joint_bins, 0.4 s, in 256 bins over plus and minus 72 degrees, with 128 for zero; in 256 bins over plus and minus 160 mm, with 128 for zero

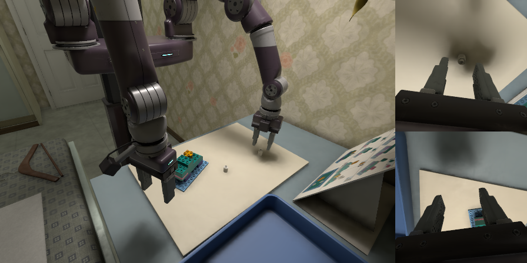R joints -4 60 13 87 1 20 -108, 488 -158 910, 0 0 -100, -93 -37 0, 60. L joints 14 52 60 42 1 26 -84, 463 289 844, 1 -1 -100, 93 36 0, 44. Torso joints 863. Base. Camera 793 -272 1269, -68 51 -53, 60 80 1

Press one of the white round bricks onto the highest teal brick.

128 128 128 128 128 128 128 164 128 134 126 125 127 127 129 98 128 128 128 128
